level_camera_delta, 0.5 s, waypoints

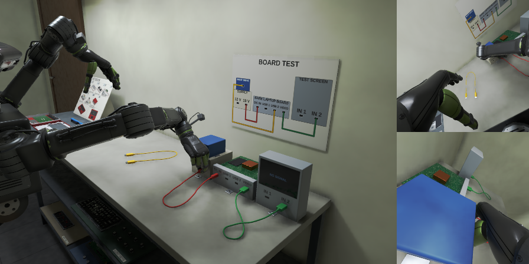R 15 471 987, 12 99 6, 60 -3 -80, 5, tips 10 33 124, 24 51 126, 6 54 126, -9 40 59, -20 38 54. L -344 163 1006, 0 100 0, -74 0 -67, 96, tips 15 12 123, 21 -106 124, 4 -106 125, -13 -107 122, -28 -104 102. Base. Camera 521, 0 31 95, 100 0 0

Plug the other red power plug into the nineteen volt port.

R498500497500498500495t511544476i493476488m497474482r500500500l500500500 L501500501500500500500 B500500501
